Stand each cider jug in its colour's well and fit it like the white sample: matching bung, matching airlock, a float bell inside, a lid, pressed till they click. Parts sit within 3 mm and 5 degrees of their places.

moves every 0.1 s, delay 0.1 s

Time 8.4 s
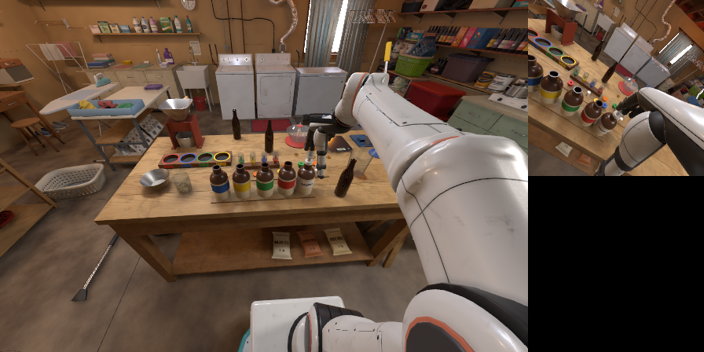C541 R545595380500600499495501600136t521485675i530648677m506649678r482650673l460647646e535534246

hold
R500496500
R500490500e500491500
R501482499e500482500
R501479499e500478500
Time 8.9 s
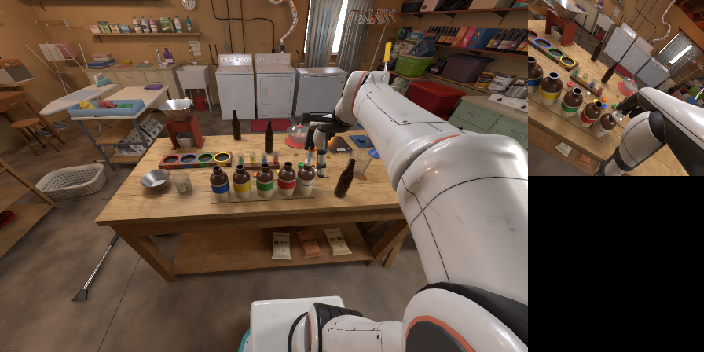C541 R545594381500600499495501600136t521485675i530648677m506649678r482650673l460647646e535535246

R500482499e500480500
R500488500e500486500
hold
hold
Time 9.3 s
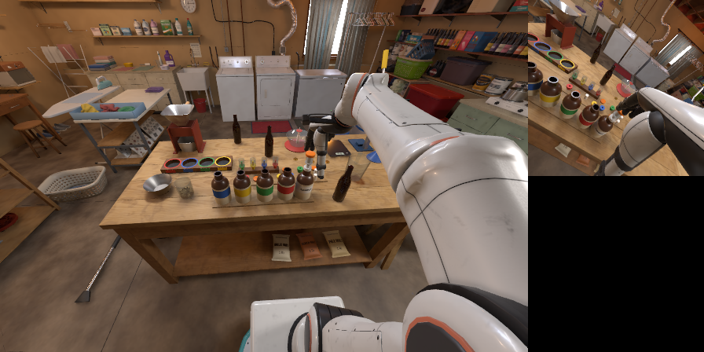C541 R545595381500600499495501600136t521485675i530648677m506649678r482650673l460647646e535534246

hold
hold
hold
B501502500
B504507500
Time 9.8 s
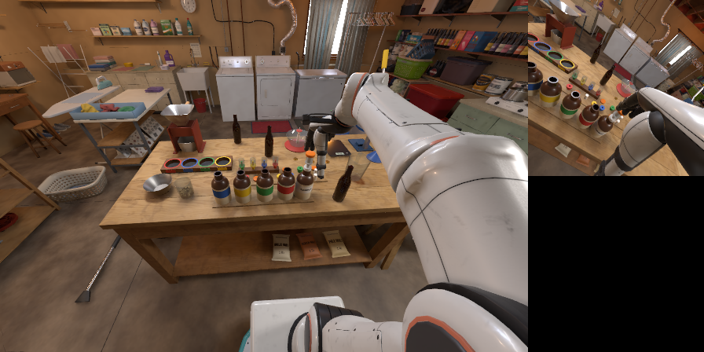C541 R545595381500600499495501600136t521485675i530648677m506649678r482650673l460647646e534534246

B509515501
B514523501
B519531501
B523538501
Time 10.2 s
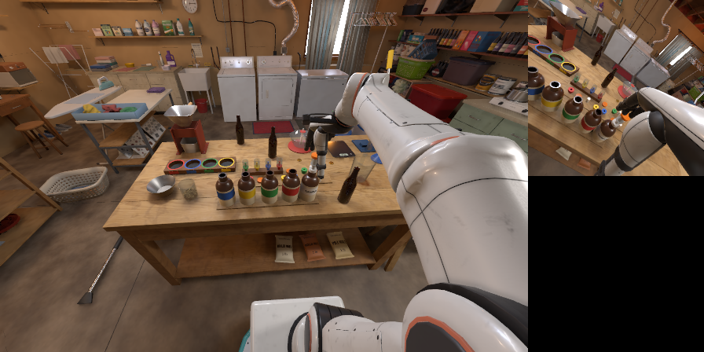C541 R545595381500600499495501600136t521484675i530648677m506649678r482650673l460647646e534534246

B527544502
B530549502
B533554502
R499500500 B534556502
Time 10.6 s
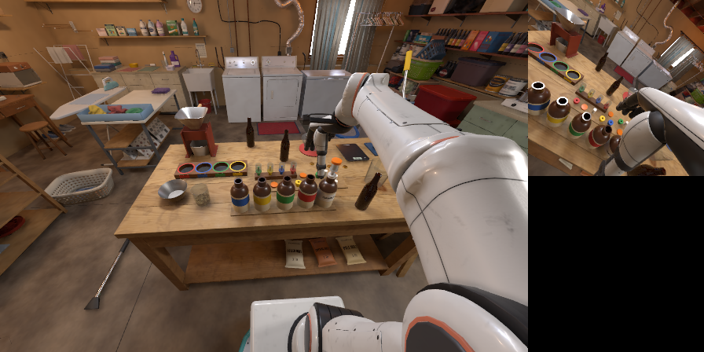C541 R545595381500600499495501600136t521484675i530648677m506649678r482650673l460647646e534534246

B535558502
B536559502
B536559502
B535557502
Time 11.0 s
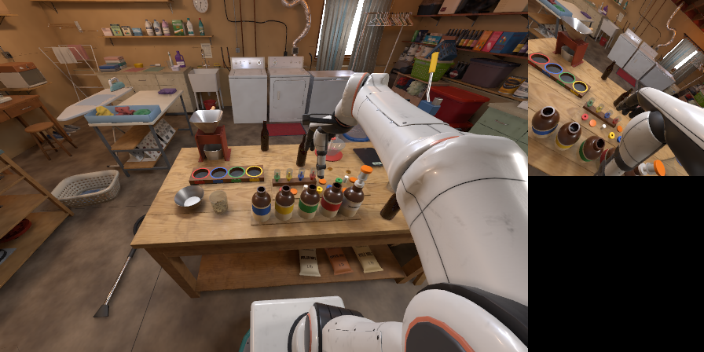C541 R545595381500600499495501600136t521484675i530648677m506649678r482650673l460647646e535534246

B532553502
B529548502
B526543502
B523538501
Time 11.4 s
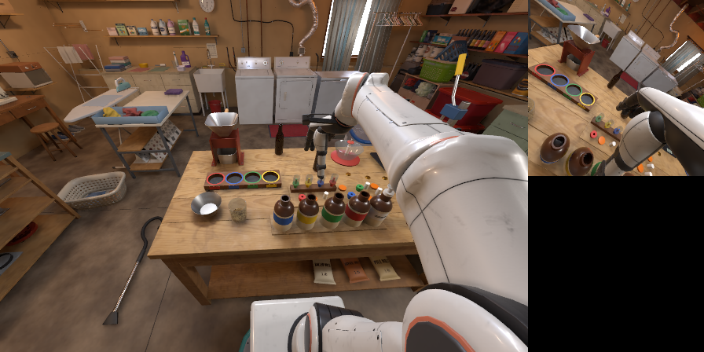C541 R545595380500600499495501600136t521484675i530648677m506649678r482650673l460647646e537534244

B519531501
B514523501
B509514501
B504506500
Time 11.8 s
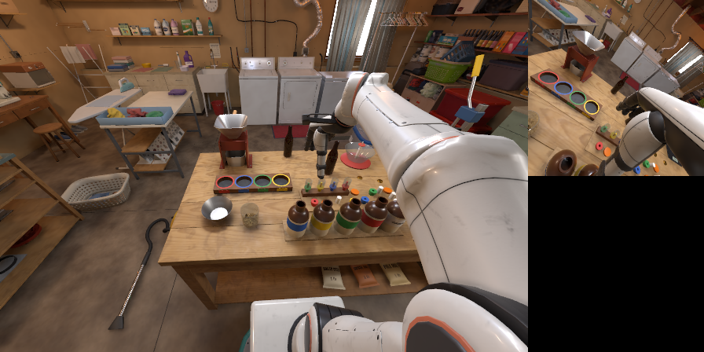C541 R546595380500600499495501600136t521484675i530648677m506649678r482650673l460647646e535534246

hold
hold
hold
hold
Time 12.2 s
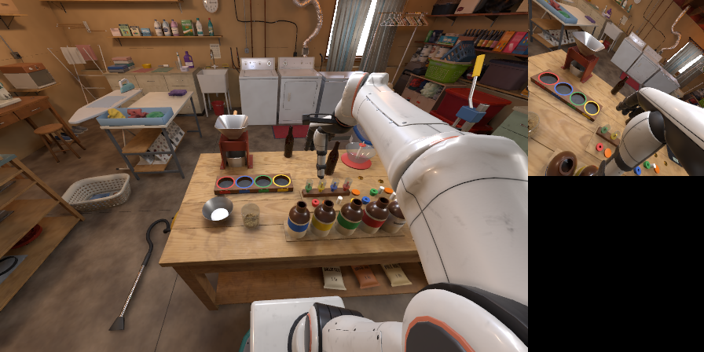C541 R545595381500600499495501600136t521484675i530648677m506649678r482650673l460647646e535534246

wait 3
Ri501500500r500491501l500499501
Ri502500500m502500500r500454496l502475509
Ri503500500m503500500r502415462l507431500
Rr503427433l510414462
Rr503464432l506444435
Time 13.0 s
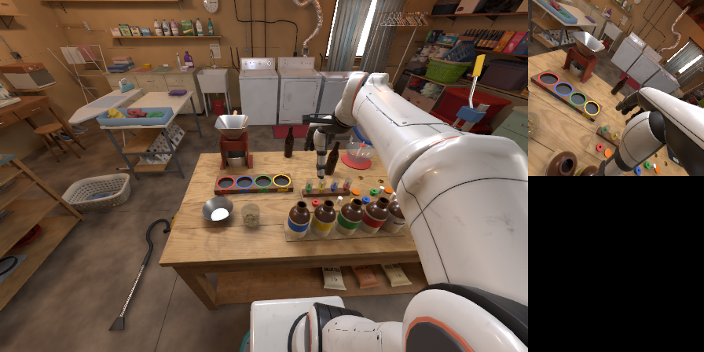C541 R545595380500600499495501600136t521485675i533648677m508649678r484575649l465591652e535534246

Rr501493463l502483445
Rr501499488l501500479
Rr500500497l501500497
R501495499t500505501i501492501m500495500r500500498l501500496
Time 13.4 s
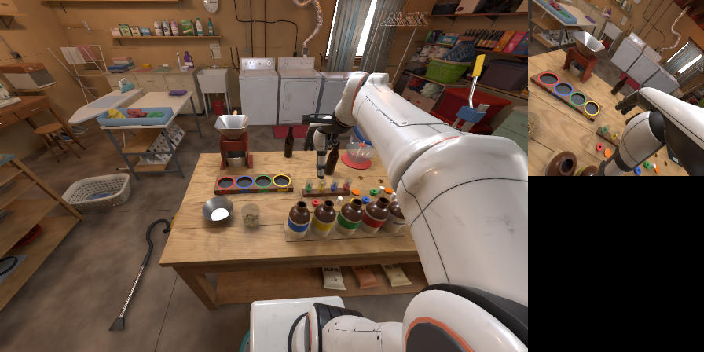C541 R545595381500600499495501600136t521484675i533648677m509649678r486557596l470555589e535534246

R503486499500499500500t500510501i501487501m500489500
R509483498500498500500t500512501i500487500m500488500r500500499
R518488497500497500500t500513500i500489500m500488500
R525496496500496500500t500512500i500488500m500488500
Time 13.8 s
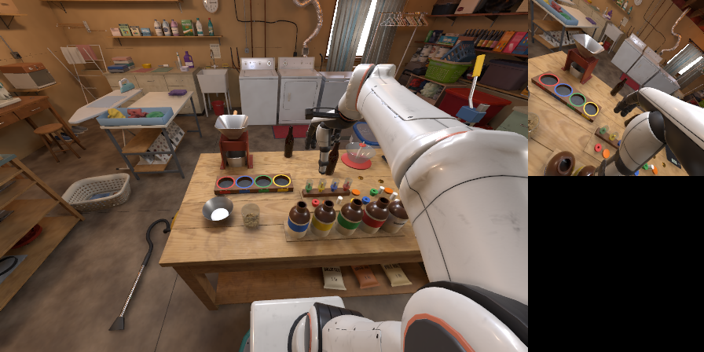C541 R548590380500600499493501600118t522496677i534633678m508637678r486557594l470555585e534534247

R527502495500496500500t500512500i500488500m500488500
R527506495500497500500t500513500i500488500m500488500
R526508496500497500500t500512500i500488500m500488500
R525509496499496500500t500511500i500488500m501488500
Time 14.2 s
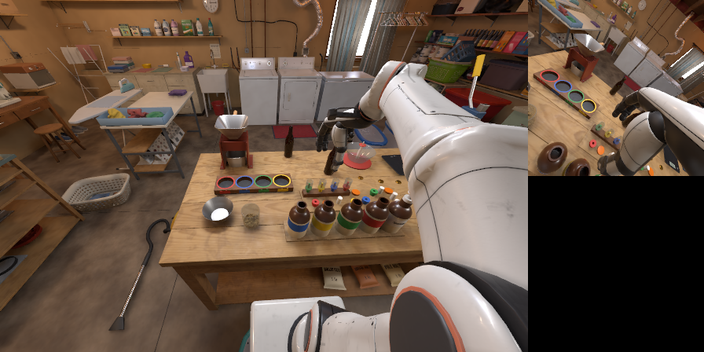C541 R559591378500600500487500599085t522513677i534618678m508621678r486557594l470555585e533534250

R525509496499496499500t500510500i500489500m501488500
R526509496500497499500t500510500i500495500m500489500
R526509495500497500500t500508500i500496500m500495500
R526509495500497500500t500502500m500497500
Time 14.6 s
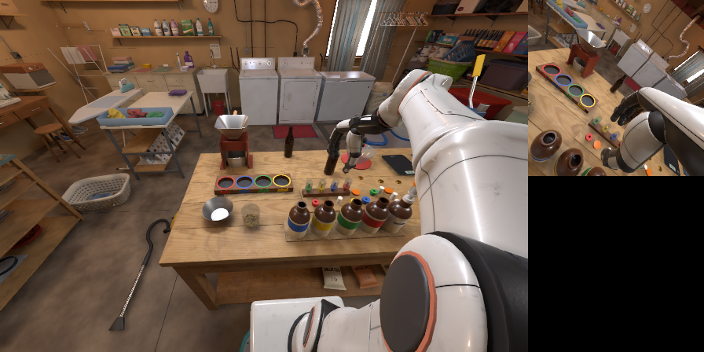C541 R570595377500600500482500598059t522526677i534606678m509606678r486557594l470555585e533533254

R526509496500497499500t500498500i500499500
R525509496500497499500t500503499i500497499m500496499r500500499l500501499
R525509495500497500500t500501500i500501500m500499500r500501500l500501500
R525509495500497500500t500503500i500499500m500499500
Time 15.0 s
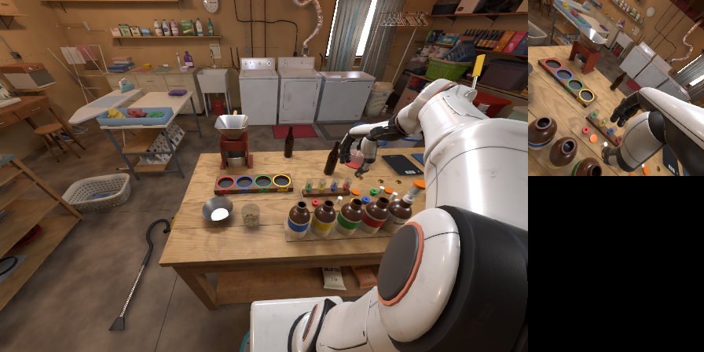C541 R581599375500600500477500597053t522528676i534603678m509603677r486557593l470556584e536533259

R525509495499496500500t500500501i500501500m500502500r500500501
R525509496499496499500m500501500l500499500
R525509496500497499500i500501500
R525509496500497500500
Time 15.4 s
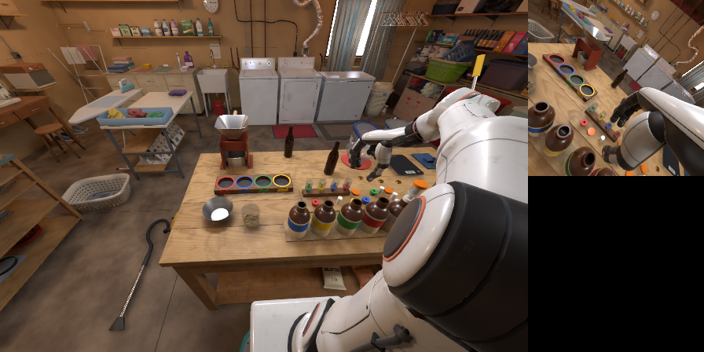C541 R592603373500600500471500596054t522529677i534604678m509604678r486557594l469555585e540533265

R525509495500497500500l501500500
R525509495500496500500
R525508496500496499500
R525509496499497499500
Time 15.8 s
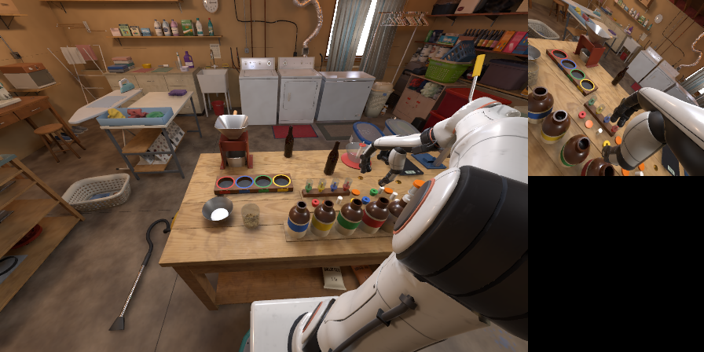C541 R602607371499600500466500594054t522528677i534604678m509604678r486557594l470555585e545534269

R525510495499497500500
R523512495500497500500
R522514496500497499500
R520516497500497499500
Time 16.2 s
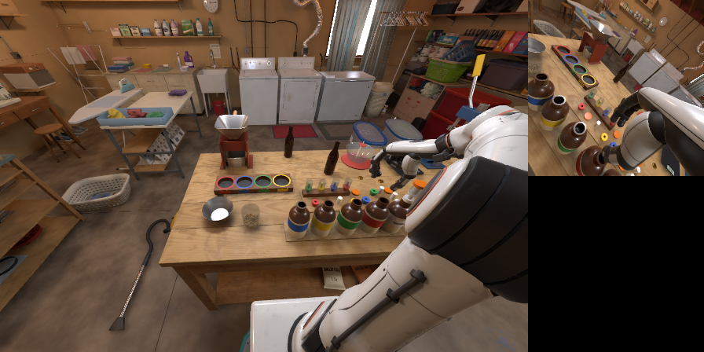C541 R614612369499600500461500592054t522528677i534604678m509604678r486557594l470555585e554536275

R518519497500496500500
R513522497500496500500
R509524498
R505523498500499499500
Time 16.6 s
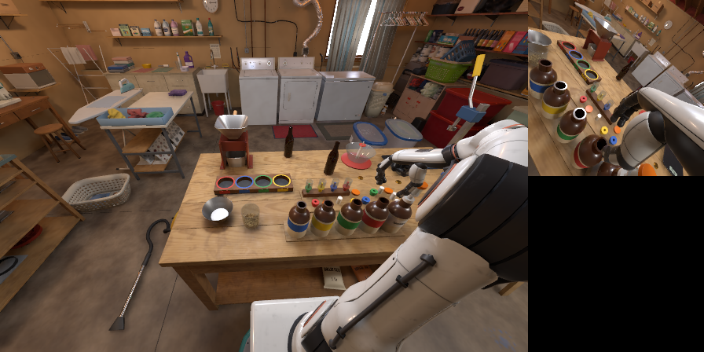C541 R621621368499600500456500590054t522528677i534604678m509604678r486557594l470555585e560538279

R502517499500499499500
R499511499
R499506499
R499502499
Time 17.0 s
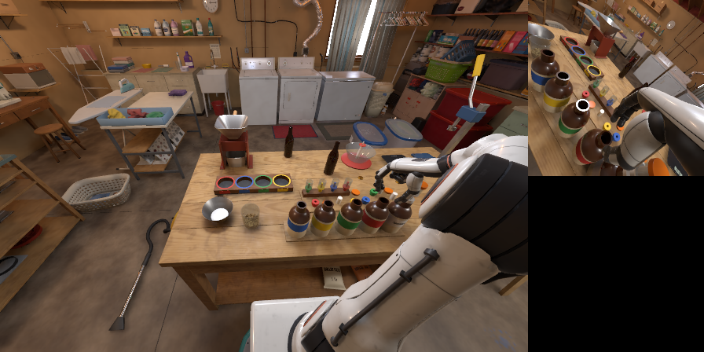C541 R622628368500600500455500589054t522528677i534604678m509604678r486557594l470555585e562539280

hold
hold
R499499500
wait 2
R498498499
hold
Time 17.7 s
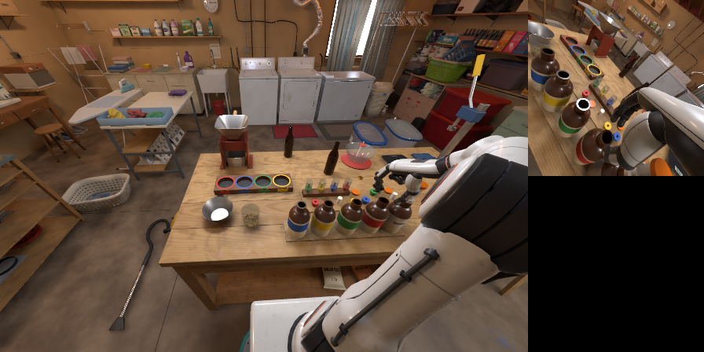C541 R622629368500600500455500589054t522528677i534604678m509604678r486557594l470555585e562539280

hold
hold
R500508498
R501517497
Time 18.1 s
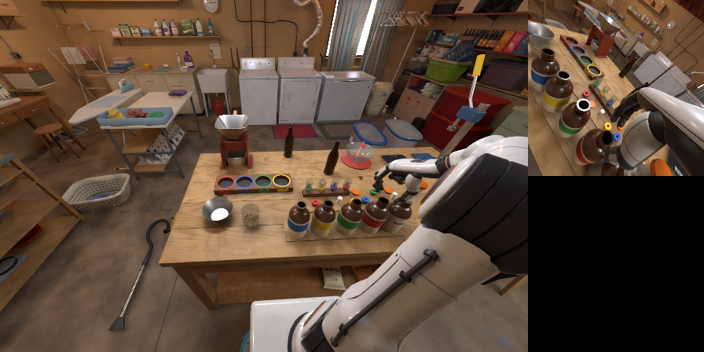C541 R622629368500600500455500589054t522528677i534604678m509604678r486557594l470555585e562539280

R500521497
R499519499
R499516500
R499511500t500504499i500498500m500498500
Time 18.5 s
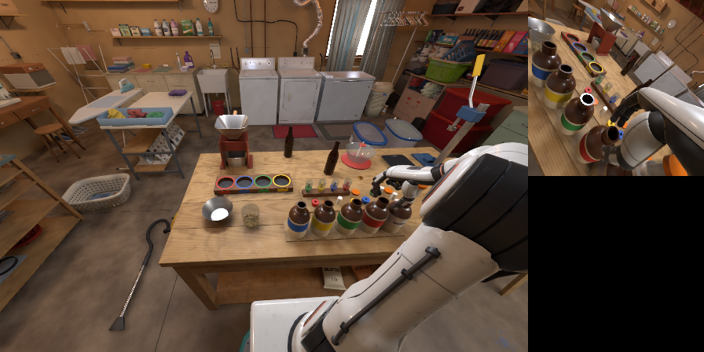C541 R622638368500600500455500589054t522528677i534604678m509604678r486557594l470555585e564540281

R500506499t500510499i500493500m500492500
Rt500513499i500489500m500488500
R499501499t500510500i500489500m500488500
Rm500499500
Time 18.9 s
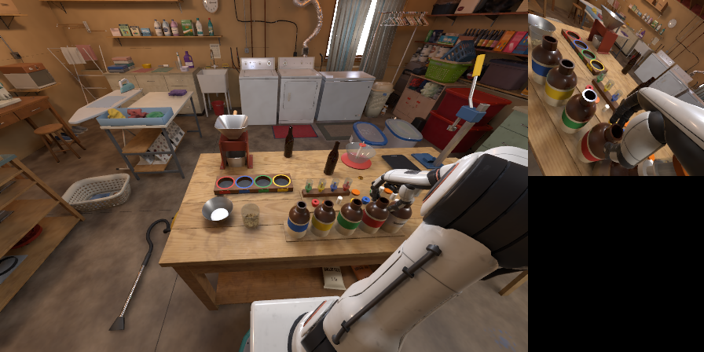C541 R622640368500600500455500589035t522539676i534595678m509596678r486557594l470555585e564540282

Rt500506498i499499499m499497498r500500498l500500499
Rt502522493i498493497m499490495r500500496l500500496
Rt504534487i498485494m499481492r500500496l501500496
Rt503527491i499487496m500484494r500500496l501501496
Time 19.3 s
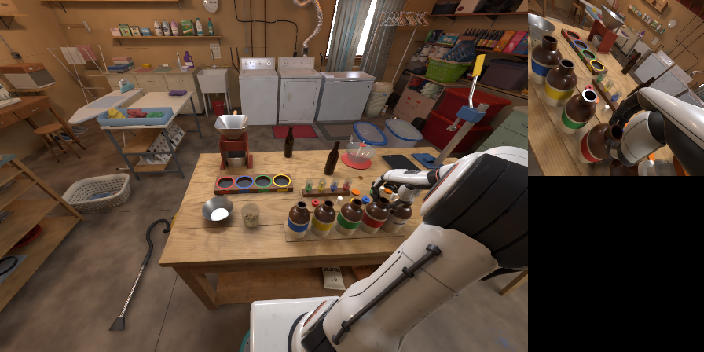C541 R622641368500600500455500589031t522543676i533593677m509595677r486557591l470555582e564540281

Rt502527491i498485496m500483494r500500496l501501496
Rt503531489i498484496m499481493r500500496
Rt502524492i498487497m499484495r500501496l501501497
R500498499t502523493i498488497m499485495r500501496l500501497
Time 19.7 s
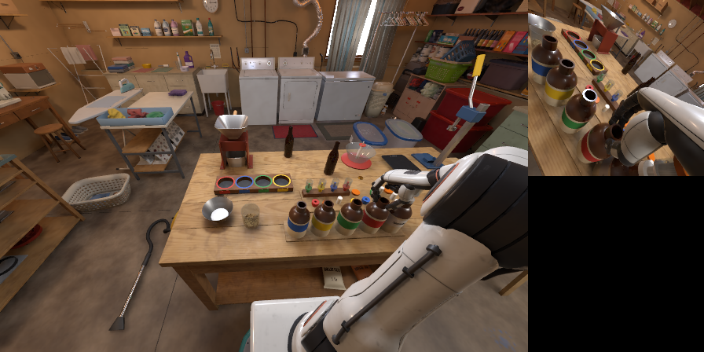C541 R622641368500600500455500589029t522543676i534592677m509595677r486557586l470556578e564540281

Rt502525492m500484495r500501496l500501497
Rr499501496l500501497
Rt501524493m500485495
Rr499502498l500501498
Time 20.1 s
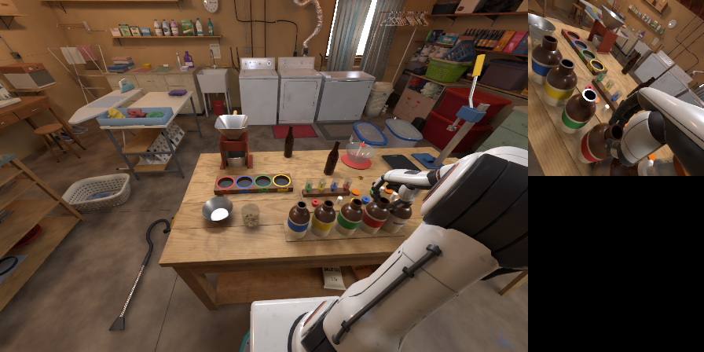C541 R622641368500600500455500589030t522543676i534592678m509595678r486558581l470558574e564540281

R499493498
R499484498
R499468499t502527491m499485494r500502499
R499453500500499500500t502531489i498486496m499483493
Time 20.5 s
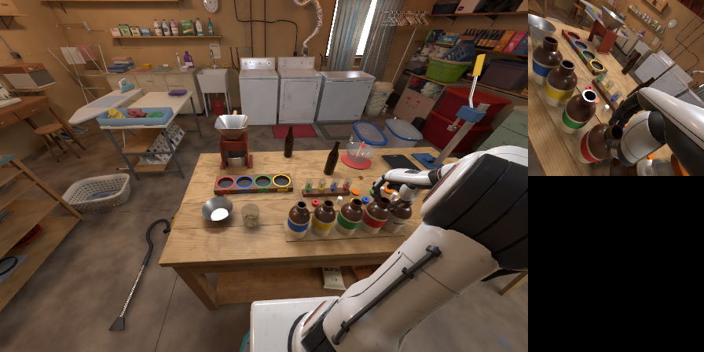C541 R622637367500600500455500589030t522542676i534592677m509594678r486560580l469559572e563539280

R498443500t503534487i498484495m499481492
R498440500t503536487i497483495m500480492
R497442500
R495445500500499501500
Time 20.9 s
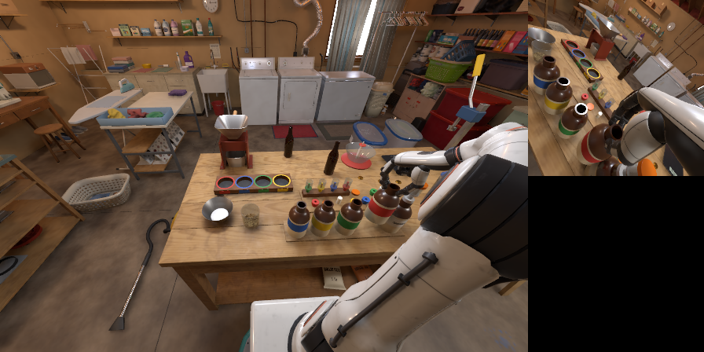C541 R622617367500600500454500589029t522543676i534591677m508594678r486561580l469559572e560538278

R491451502
R487459504500499500500
R482466506
R478472507
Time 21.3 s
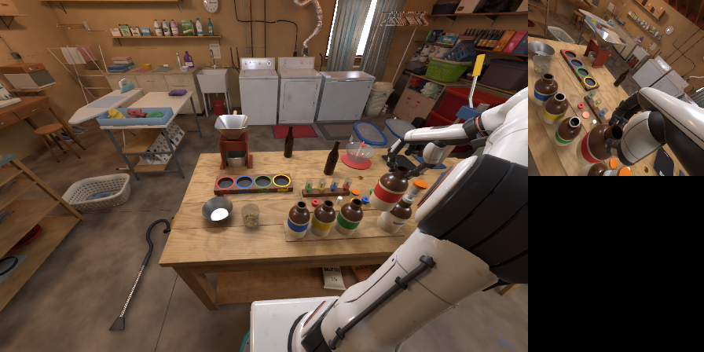C541 R618596369500600500453500588029t522543676i534591678m509594678r486561580l469559572e557537277

R473478509
R468483511500499500500
R462489513
R456493515
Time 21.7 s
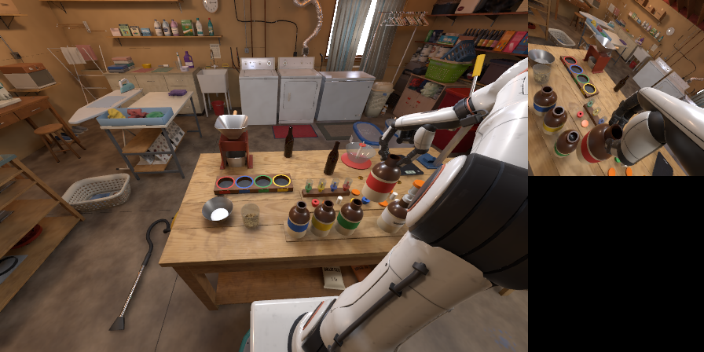C541 R606588374500600499453501588029t522543676i534591678m509594678r486561580l469559572e551535275

R452499517501499501500
R449503518
R449506518
R449506518501499500500
